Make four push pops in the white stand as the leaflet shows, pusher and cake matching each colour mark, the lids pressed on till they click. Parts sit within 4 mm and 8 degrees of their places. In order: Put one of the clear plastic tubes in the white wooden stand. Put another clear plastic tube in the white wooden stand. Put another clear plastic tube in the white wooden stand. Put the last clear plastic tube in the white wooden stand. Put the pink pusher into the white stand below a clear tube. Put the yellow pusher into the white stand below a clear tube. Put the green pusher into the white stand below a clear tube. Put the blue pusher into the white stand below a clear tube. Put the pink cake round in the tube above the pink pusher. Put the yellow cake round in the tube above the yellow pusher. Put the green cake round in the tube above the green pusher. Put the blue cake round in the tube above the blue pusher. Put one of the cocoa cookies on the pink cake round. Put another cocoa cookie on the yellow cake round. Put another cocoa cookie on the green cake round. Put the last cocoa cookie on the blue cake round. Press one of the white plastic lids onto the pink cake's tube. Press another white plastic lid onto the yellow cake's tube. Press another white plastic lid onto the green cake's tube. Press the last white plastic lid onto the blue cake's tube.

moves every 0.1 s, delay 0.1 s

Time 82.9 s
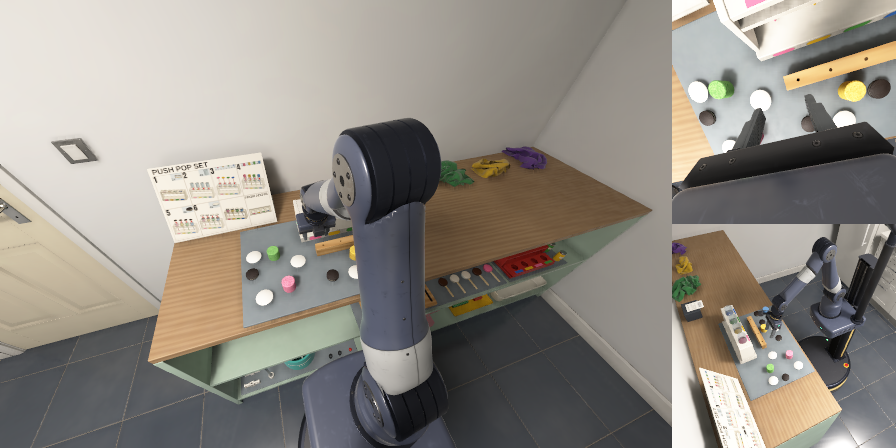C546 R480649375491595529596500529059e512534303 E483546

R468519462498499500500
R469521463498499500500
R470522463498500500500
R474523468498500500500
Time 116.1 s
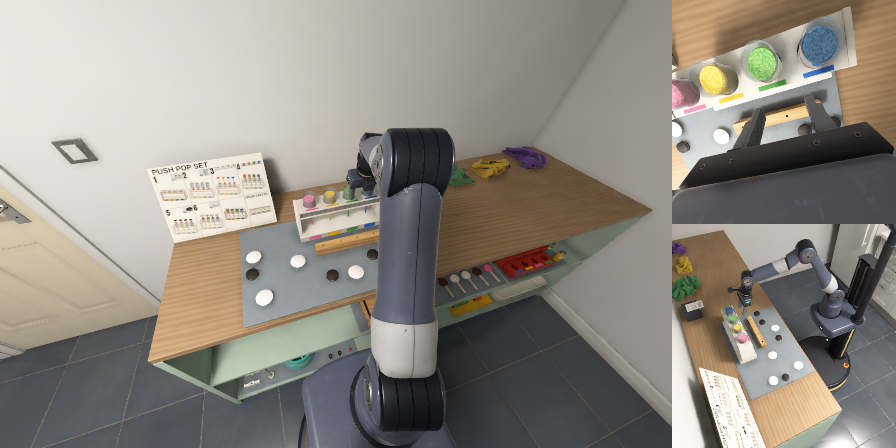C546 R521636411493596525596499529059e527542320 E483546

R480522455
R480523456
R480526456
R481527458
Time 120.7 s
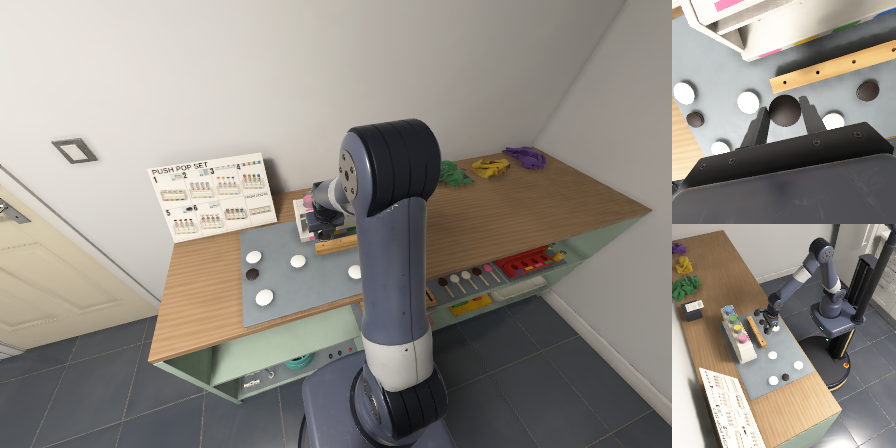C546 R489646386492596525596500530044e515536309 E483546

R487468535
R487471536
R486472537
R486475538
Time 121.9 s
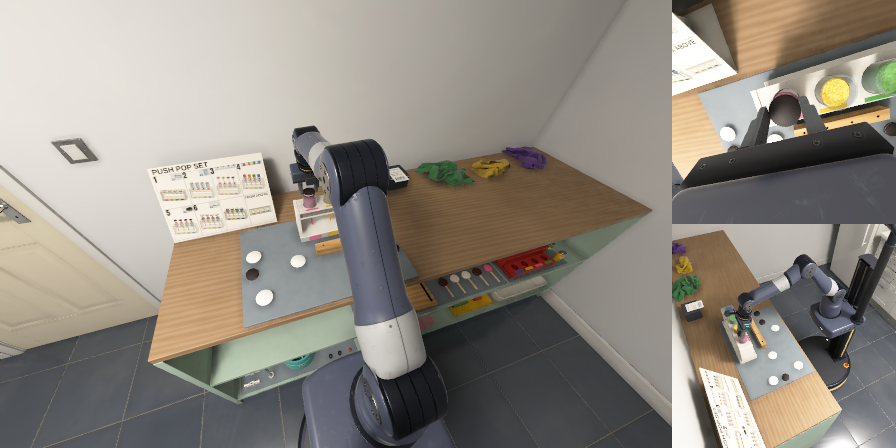C546 R476632420492596525596500529044e508551328 E483546

hold
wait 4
R501501499
R501504499
R501505499
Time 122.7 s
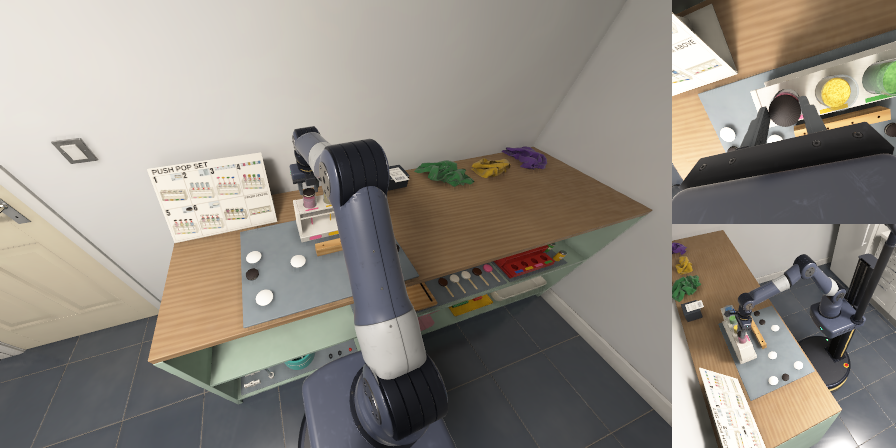C546 R476633420492596525596500530044e508551328 E483546

R501504499500500500516
R501502498
hold
R501499499
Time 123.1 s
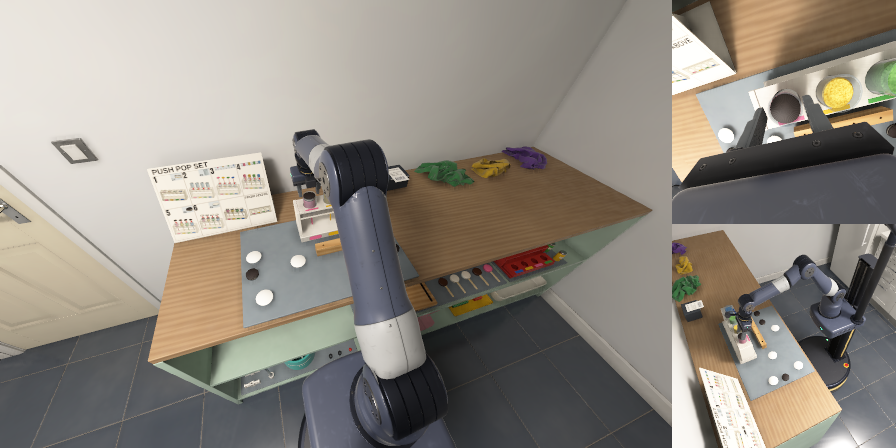C546 R476634420492596525596500530060e507551329 E483546

hold
hold
R498490495
R492482490
R482487478
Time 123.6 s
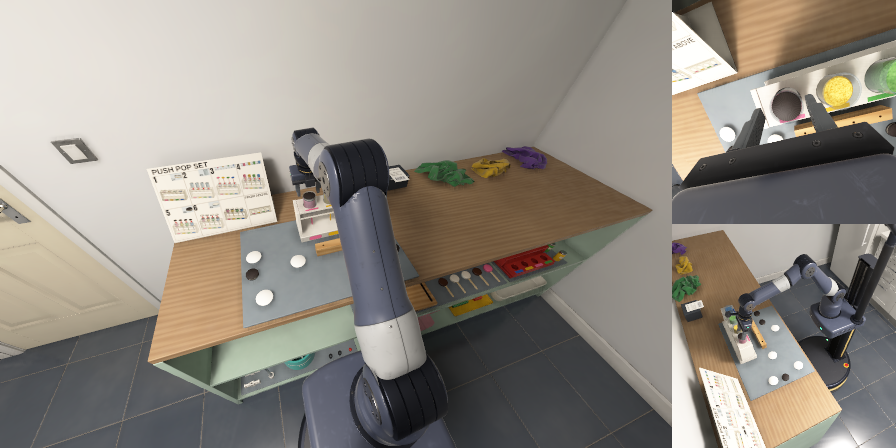C546 R474630418492596525596500530060e507550326 E483546

R472499468
R468508463
R468514463
R468518463
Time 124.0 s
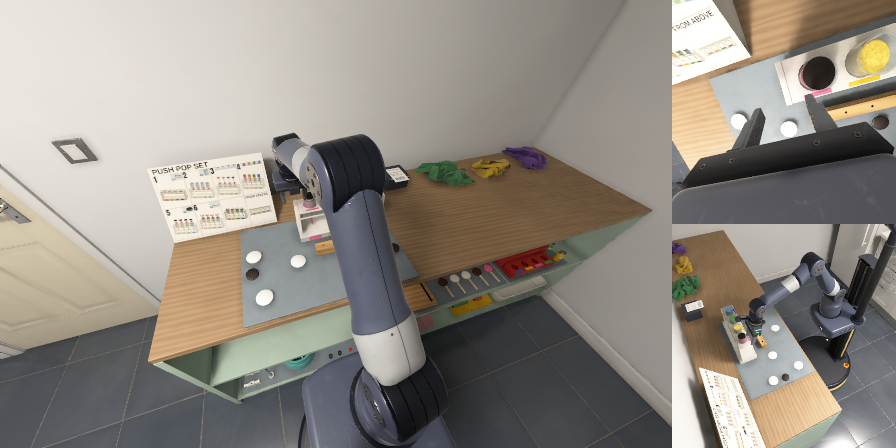C546 R461633403493596526596499530060e502545318 E483546

R470519465499500501500
R470522466
R470524466
R471526466
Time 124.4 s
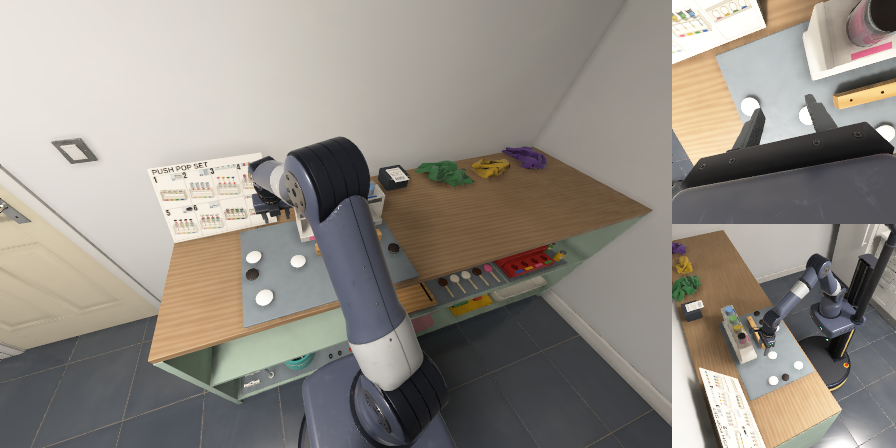C546 R447643389492597525596500529060e496545314 E483546

R472526467
R473527468
R473530469
R475533470
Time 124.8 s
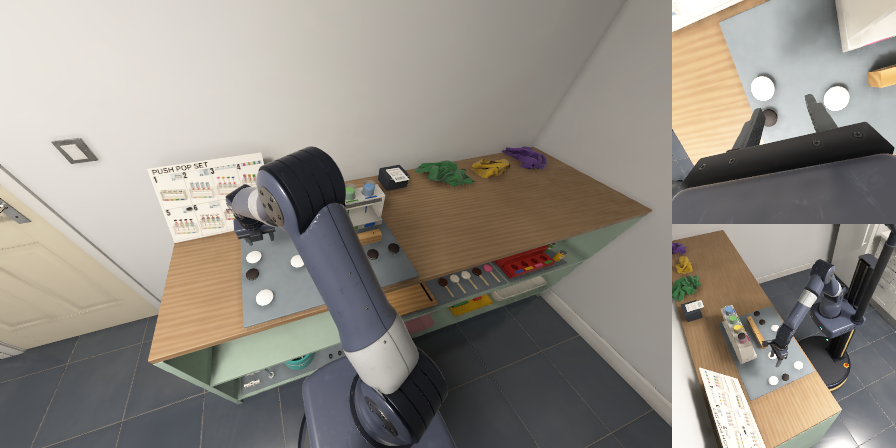C546 R435656375492597525596500529060e487548311 E483546

R477533473
R482533478
R487532485
R494526492
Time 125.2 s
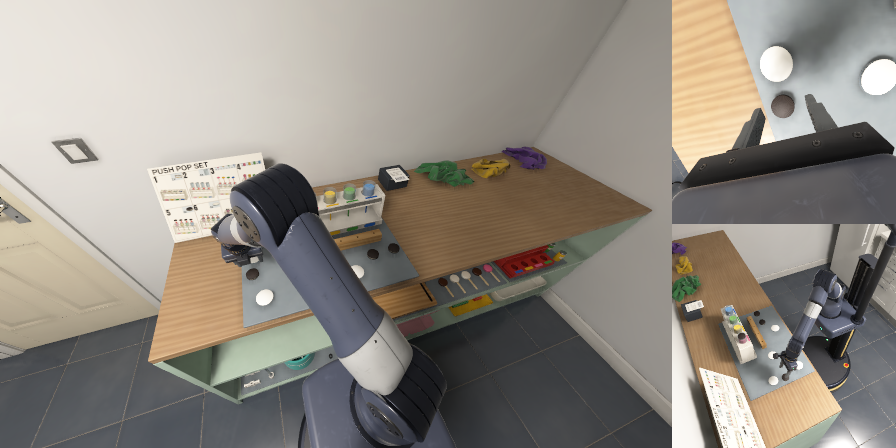C546 R426671365492597525596500530060e477555311 E483546

R499517497
R501508499
hold
R501499500
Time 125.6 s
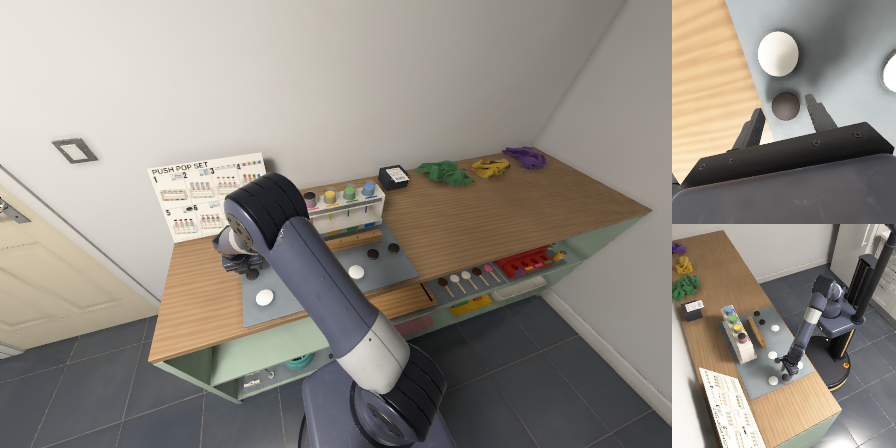C546 R426676365492597525596500530060e475557313 E483546

hold
R501500500
R501505500
R501511500
R501513499
R501511499
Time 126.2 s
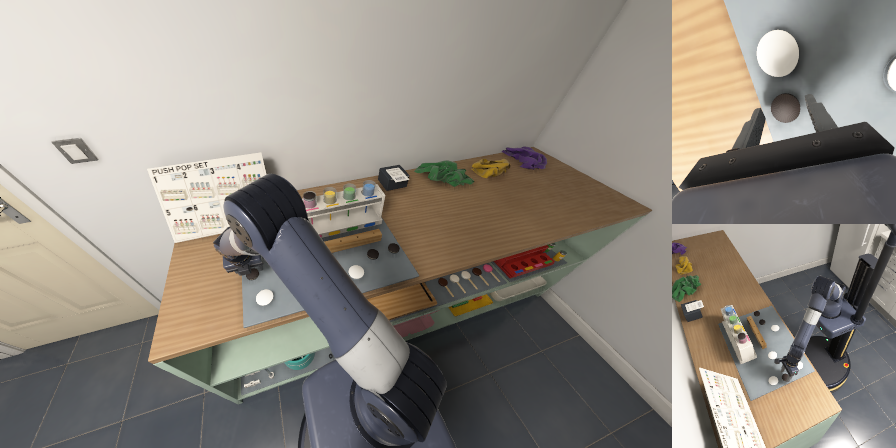C546 R426679365492597525596500530060e474560314 E483546

R501505499
hold
hold
R501499500500500500481
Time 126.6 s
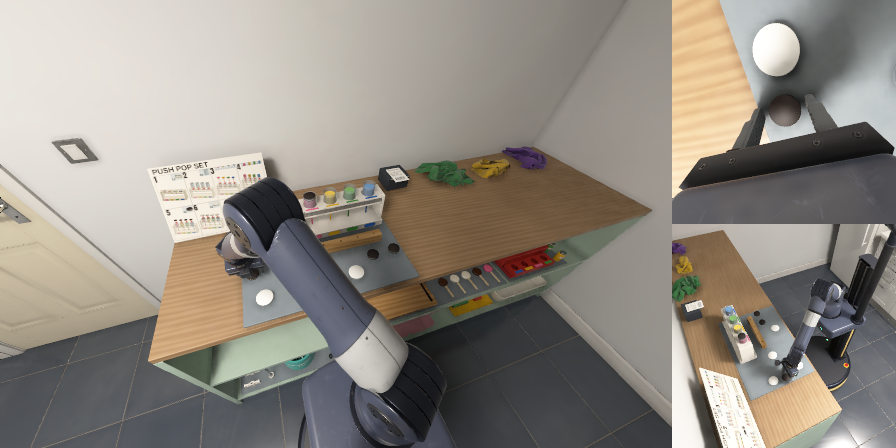C546 R426681365492597525595500530060e473561314 E483546

hold
hold
hold
hold
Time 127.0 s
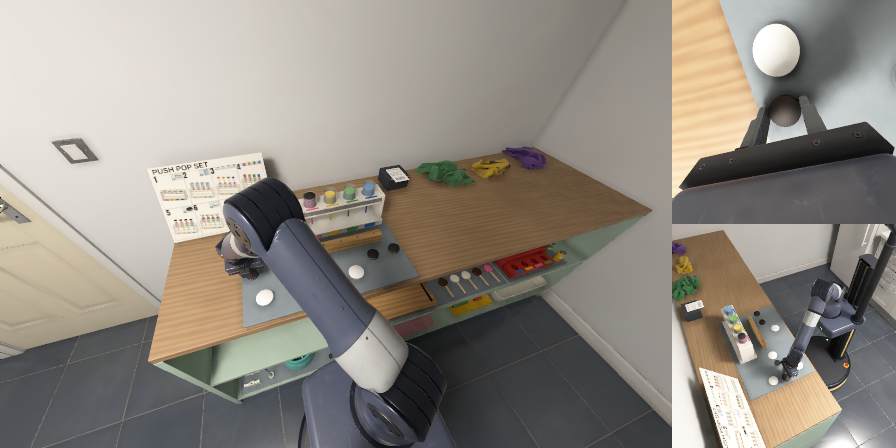C546 R426681365492597525595500530044e473561314 E483546

hold
R502487500
R503474501
R508462505
R515456511
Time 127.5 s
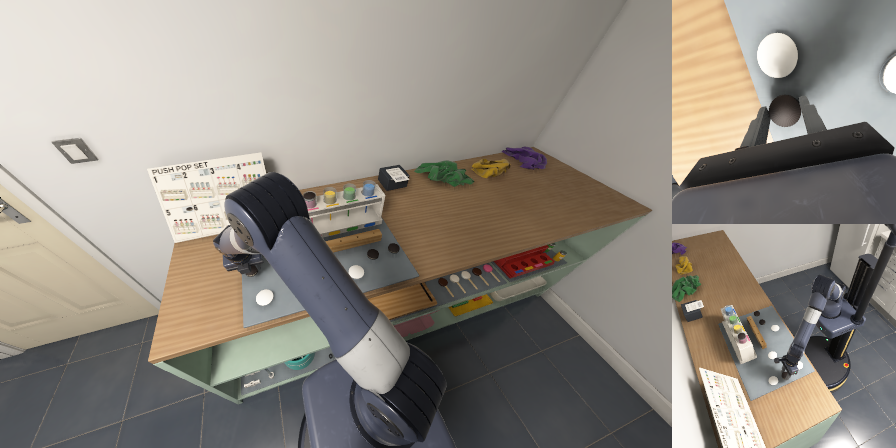C546 R427672366492597525595500530044e478555312 E483546

R521454517
R526458521
R529461524
R531465526
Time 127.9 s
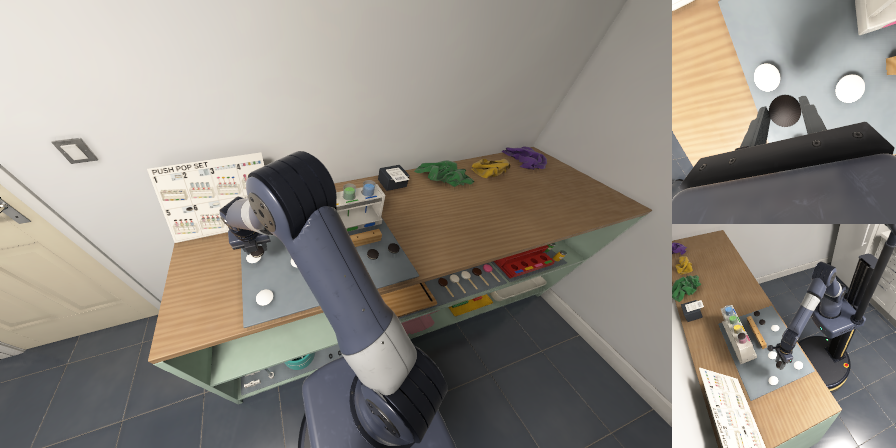C546 R437653375492597525595500530044e489546310 E483546

R532468527
R534469529
R535472529
R536474530
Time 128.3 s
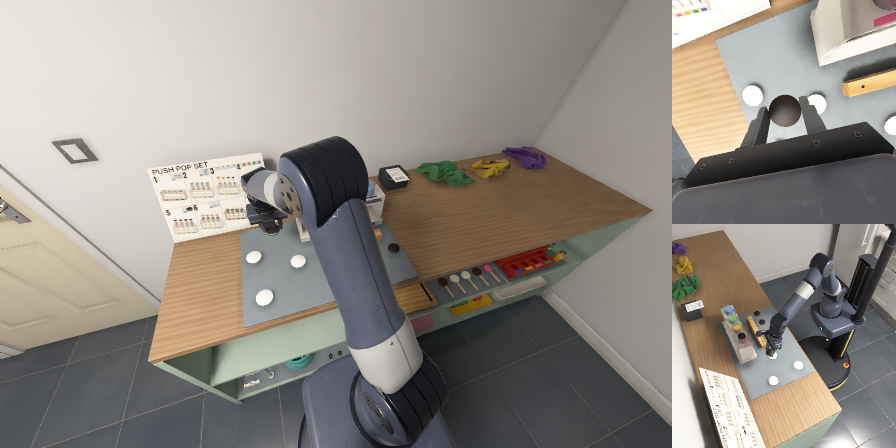C546 R451640387492597525595501530044e499542312 E483546

R536476531
R536478531
R538480532
R539481533
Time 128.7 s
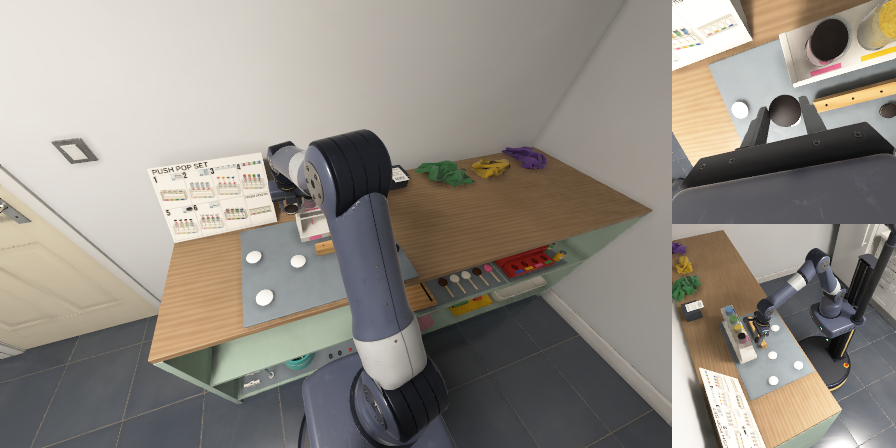C546 R467631401492597524595501530044e506542316 E483546

R539483533
R538486533
R539490534
R538495533
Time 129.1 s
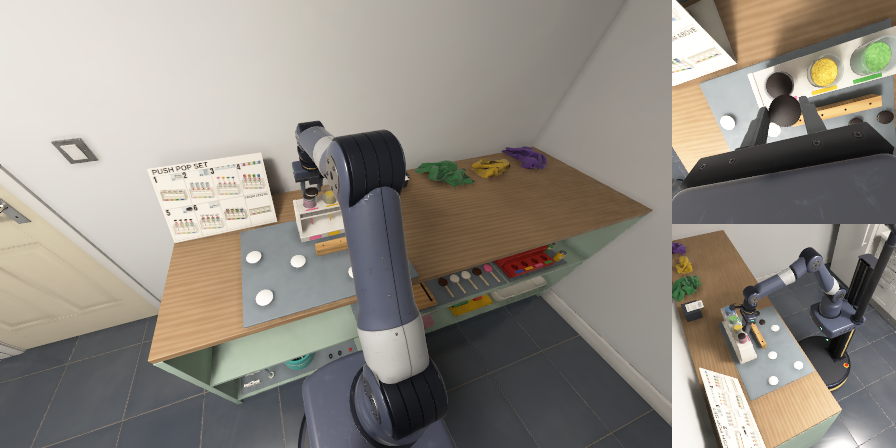C546 R484625416492597524595501530044e512546323 E483546

R534504528
R527513522
R514517512
R505516504
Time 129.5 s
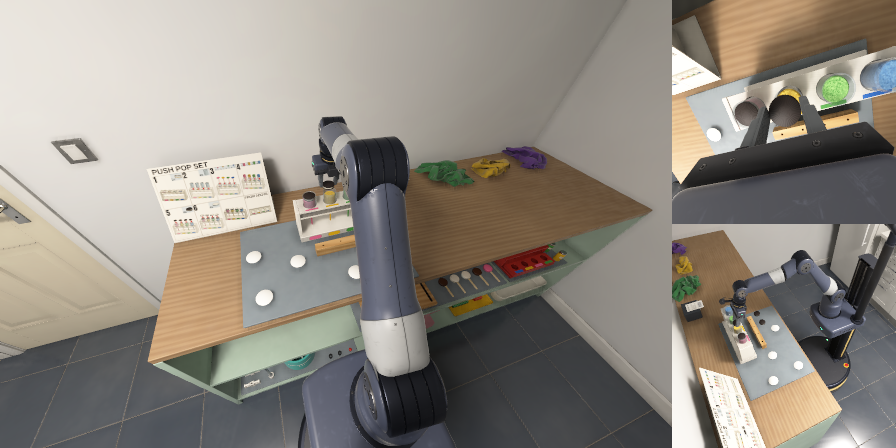C546 R495629426492597524595501530044e516552331 E483546

R501509499
hold
hold
hold
hold
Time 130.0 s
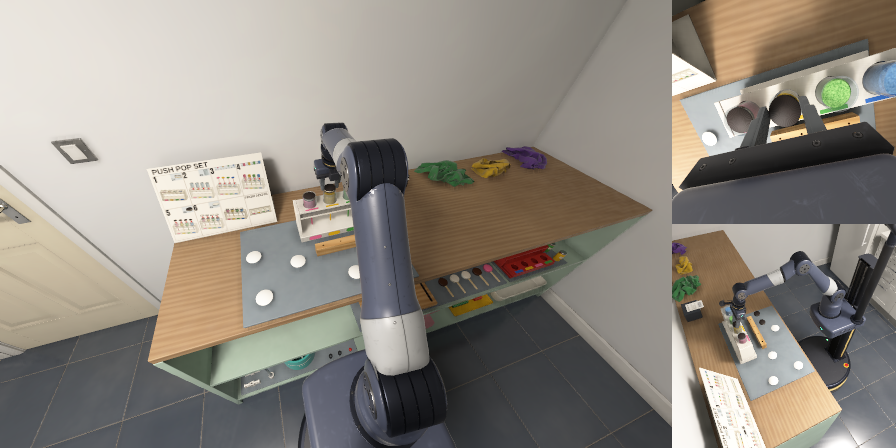C546 R495632426492597525596500530044e516552331 E483546

R501501499
R501504499
R501505499
R500505499500500500516
hold
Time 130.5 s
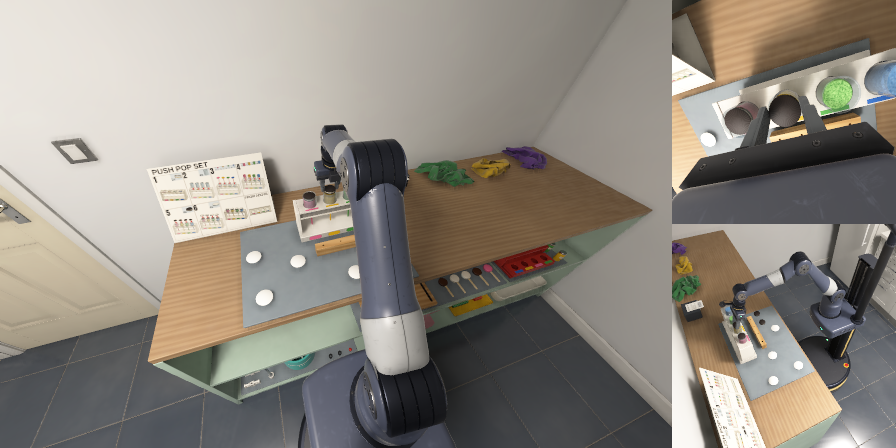C546 R495634426492597524596500530044e516553332 E483546

hold
hold
hold
hold
R506493494
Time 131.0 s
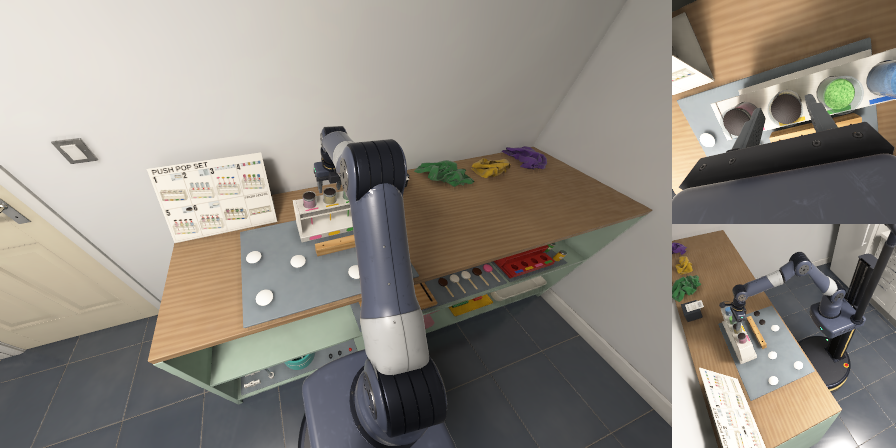C546 R495634426492597524596500530060e516553332 E483546

R512488488
R522494479
R530505471
R533513468
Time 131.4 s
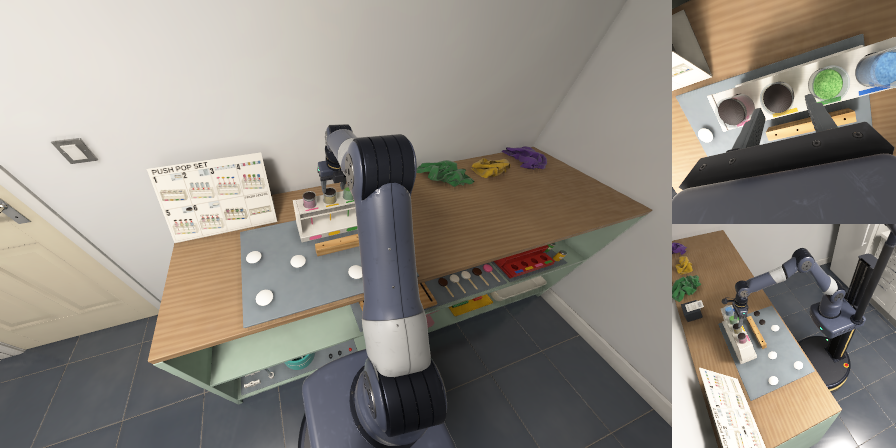C546 R502632420492597525596500530060e520545325 E483546

R533517469
R533521469
R532522470
R531525471
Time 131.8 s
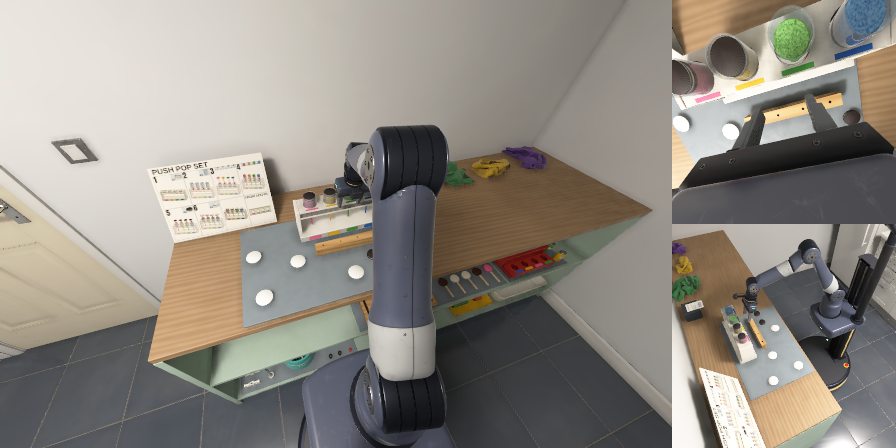C546 R516641406492597525596501530060e526540318 E483546

R529527472
R528531473500500499500
R526532475
R524536477
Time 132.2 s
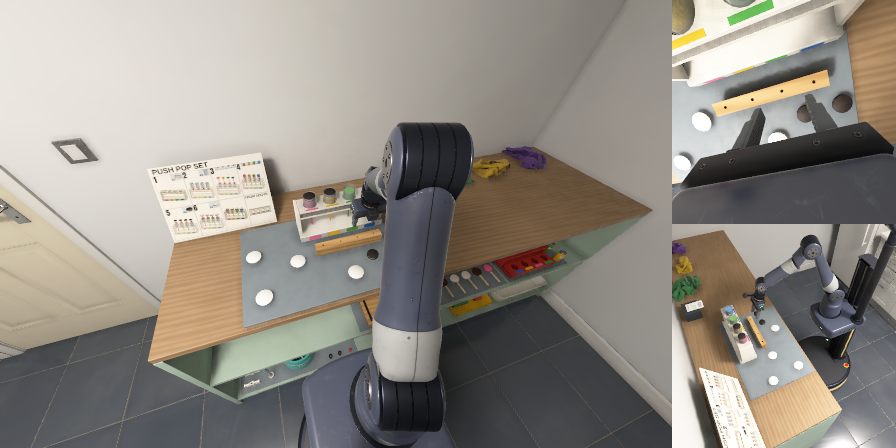C546 R528653394492597525596500530060e531539317 E483546

R521538481
R515537487
R509533491
R504526495
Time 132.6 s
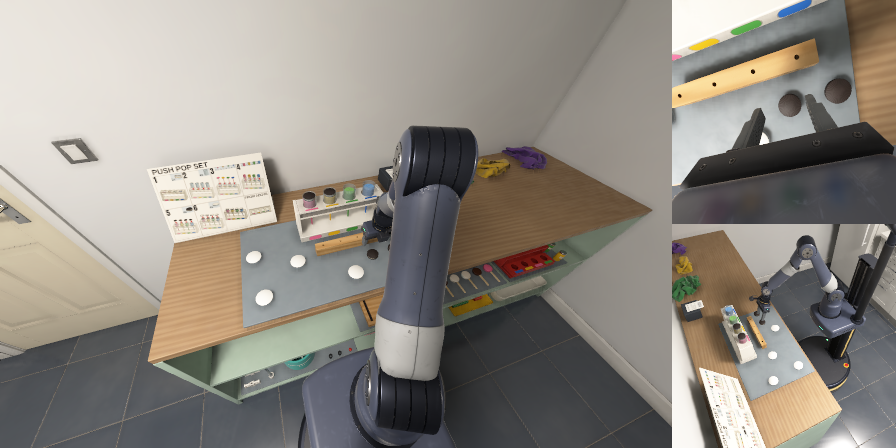C546 R536670387492597525595500530060e535545324 E483546

R501517498
R500508499
hold
hold
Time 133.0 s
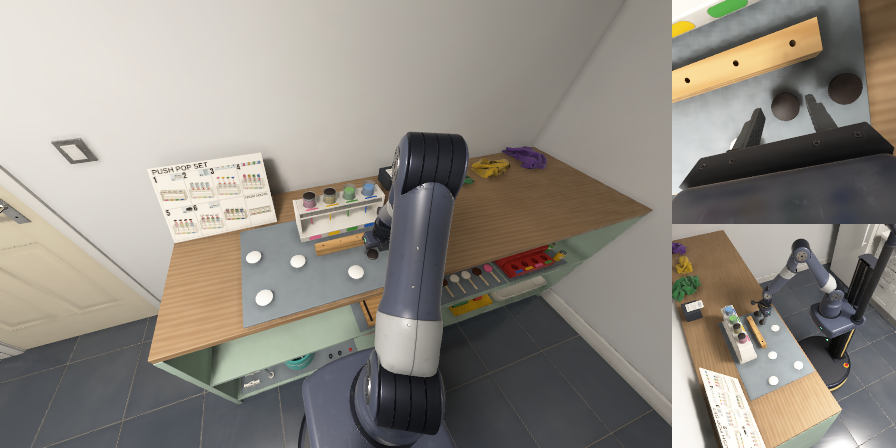C546 R537676386492597525596500530060e536547327 E483546

hold
hold
R500500500
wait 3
R500505499
R500511499
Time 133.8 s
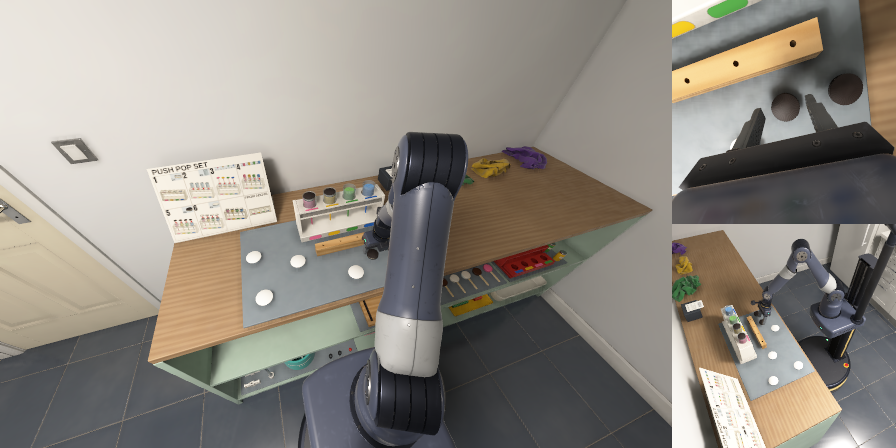C546 R536677386492597525596500530060e536548328 E483546

R500513499
R500510500
R500505500
hold
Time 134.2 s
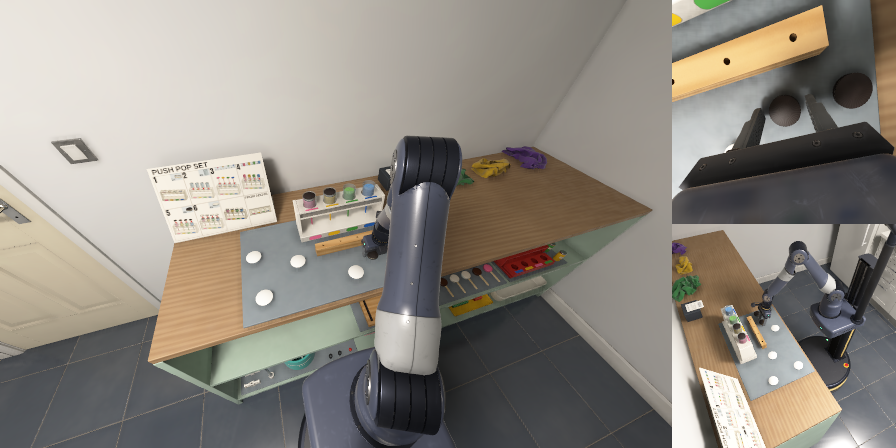C546 R536681386492597525596500530060e536550331 E483546

hold
R500500499500500500481
hold
hold
R500499499
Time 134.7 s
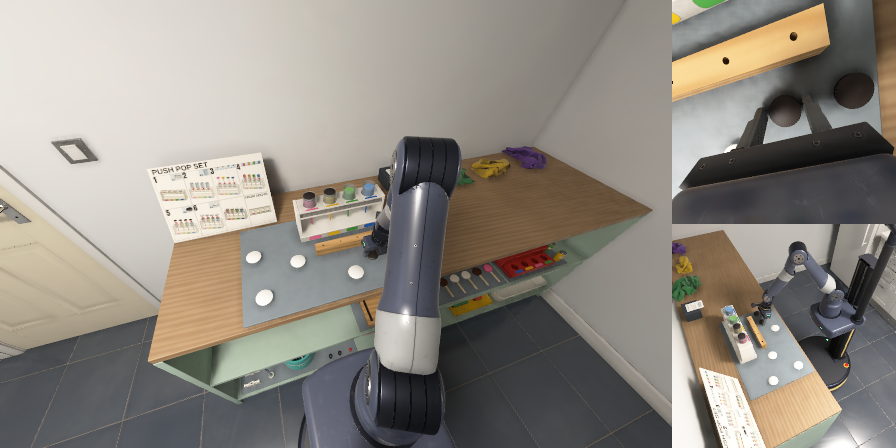C546 R536681386492597525596500530044e536550331 E483546

hold
hold
hold
R500488500
R500474501
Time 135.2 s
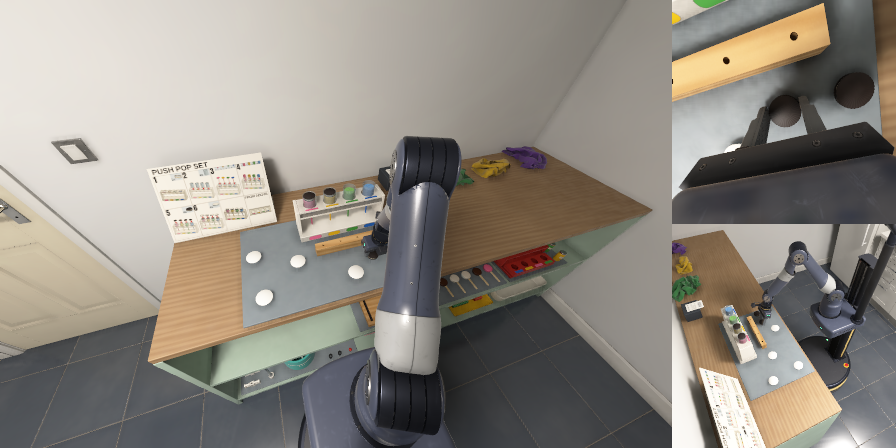C546 R536679386492597525595500530044e536549329 E483546

R497463506
R493456512
R490453518
R489454522
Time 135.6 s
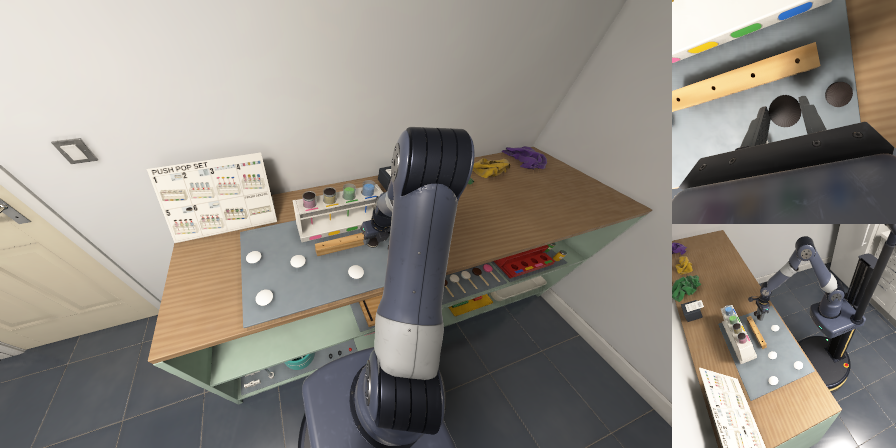C546 R534661392493597525596500530044e533542320 E483546

R487457525
R486458529
R485461530
R484463531
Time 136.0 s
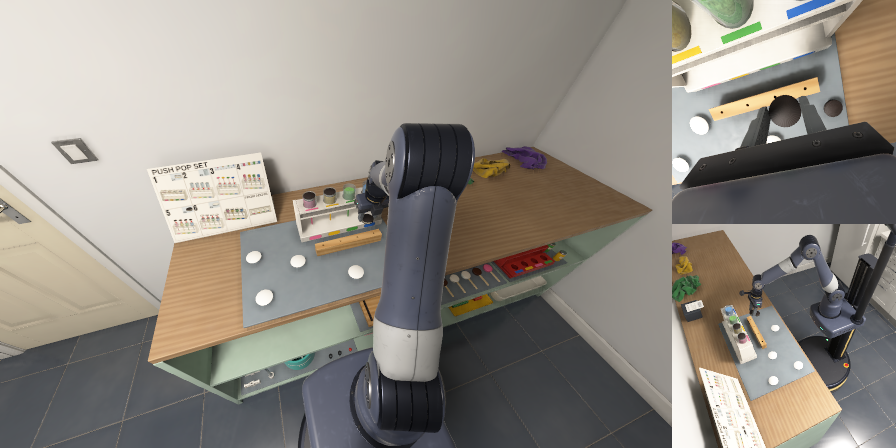C546 R528643404493597525596500529044e530540318 E483546

R483464533
R483466535
R481470537
R481476538
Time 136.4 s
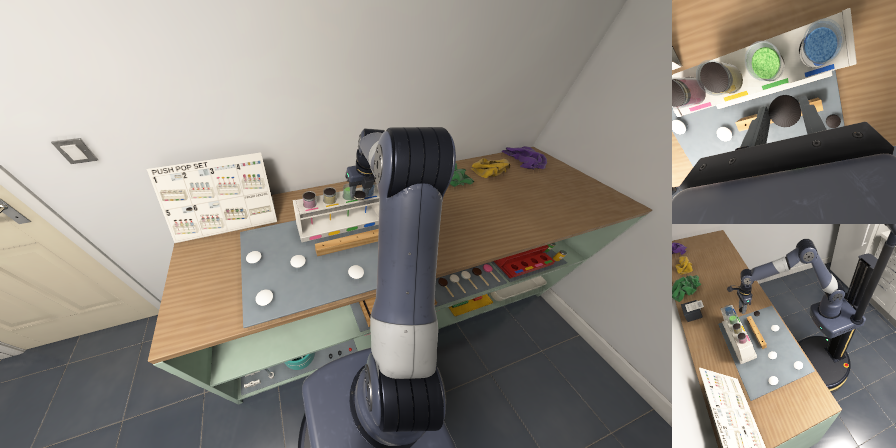C546 R520628420493597524596500529044e527545325 E483546

R483491534
R487505528
R493514515
R498514504
